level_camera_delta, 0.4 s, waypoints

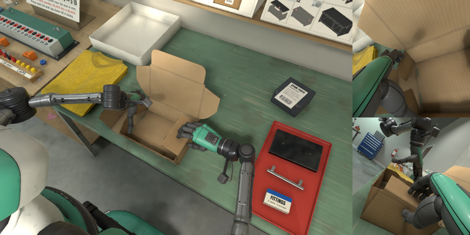R -8 757 404, -57 75 35, -64 -67 39, 37, tips 15 27 124, 21 78 126, 4 79 126, -12 79 122, -26 75 110. L -192 742 508, -2 99 -14, -18 -14 -97, 96, tips 15 37 106, 21 -130 107, 4 -130 108, -12 -131 104, -30 -124 85. Base. Camera 838, -5 83 56, 100 6 0

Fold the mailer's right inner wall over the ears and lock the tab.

R500500500500500500499t500500500i500501500m500499500r500501500l500500500 L497509500t500500499i500500500m500500500r500501501l500499499 B500500500
